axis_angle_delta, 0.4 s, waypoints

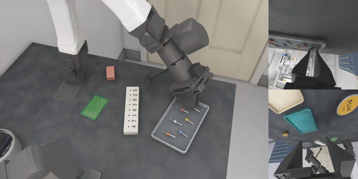R 266 -54 85, 12 55 -83, -99 16 -4, 75. L 441 290 20, 66 -23 -72, 33 94 0, 18. Camera 445 -138 579, -25 59 -77, 94 33 -5

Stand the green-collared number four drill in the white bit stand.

left position: 0.1 0.0 -0.2; rotation: 0.06 -0.98 -0.17 0.2; gripper: 1.3
